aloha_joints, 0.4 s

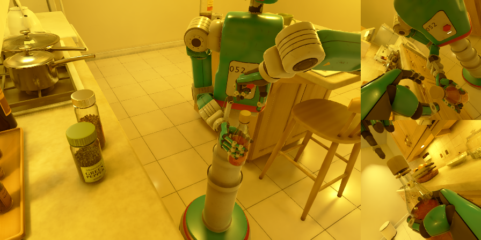R joints -11 -2 -22 123 32 -24 48, 316 39 82, 34 94 -3, 94 -34 6, 26, tips 11 15 81, 13 57 84, 3 44 83, -8 52 80, -19 60 72. L joints 109 26 -90 81 138 -89 -72, 312 23 196, 0 1 -100, 65 76 0, 42, tips 10 -5 82, 15 -57 83, 4 -57 83, -6 -27 43, -14 -26 39. Torso joints 401. Camera 777 2 463, -78 -22 -59, -29 96 2
[1.908, 0.462, -1.564, 1.408, 2.409, -1.551, -1.262, 0.67, 0.010, -0.005, 0.082, 0.015, -0.057, 0.083, 0.004, -0.057, 0.083, -0.006, -0.027, 0.043, -0.014, -0.026, 0.039, -0.194, -0.043, -0.381, 2.139, 0.564, -0.413, 0.846, 0.41, 0.011, 0.015, 0.081, 0.013, 0.057, 0.084, 0.003, 0.044, 0.083, -0.008, 0.052, 0.080, -0.019, 0.060, 0.072, 0.401]

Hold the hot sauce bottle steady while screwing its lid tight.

[2.068, 0.701, -1.708, 1.828, 2.194, -1.038, -0.460, 0.67, 0.010, -0.005, 0.082, 0.015, -0.057, 0.083, 0.004, -0.057, 0.083, -0.006, -0.027, 0.043, -0.014, -0.026, 0.039, -0.194, -0.043, -0.381, 2.137, 0.563, -0.413, 0.846, 0.18, 0.012, 0.047, 0.066, 0.013, 0.046, 0.084, 0.003, 0.033, 0.077, -0.008, 0.050, 0.080, -0.019, 0.057, 0.073, 0.401]
